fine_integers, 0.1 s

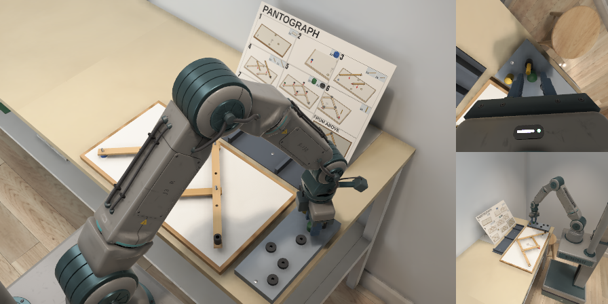R 516 -165 845, 0 0 -100, -67 -75 0, 35. Camera -96 -452 1853, 49 44 -76, 65 -76 -2
51555,-16451,84541,29336,-11184,7,3502

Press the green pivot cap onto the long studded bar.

51483,-16514,83732,29335,-11187,31,3502
